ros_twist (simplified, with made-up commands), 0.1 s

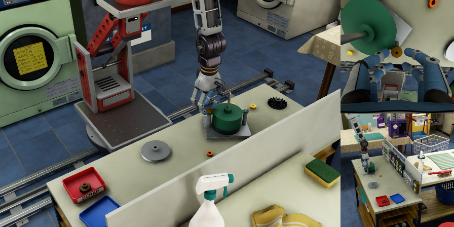R 728 -32 97, 0 0 -100, 11 -99 0, 31, tips 18 -24 146, 18 23 146, -18 18 145, -18 -18 145. Base. Camera 1548 -766 911, -65 45 -61, 57 82 0

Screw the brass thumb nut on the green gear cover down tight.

twist: {linear: {x: 0.022, y: -0.029, z: 0.001}, angular: {x: 0.00, y: 0.00, z: 2.07}}
gripper: {position: 0.029}
thumb: {thumb_x: 0.000, thumb_y: 0.000, thumb_z: 0.000}
index: {index_x: 0.000, index_y: 0.000, index_z: 0.000}
middle: {middle_x: 0.000, middle_y: 0.000, middle_z: 0.000}
ring: {ring_x: 0.000, ring_y: -0.013, ring_z: 0.002}
cmd_vel: {linear: {x: 0.000, y: 0.000}, angular: {z: 0.00}}
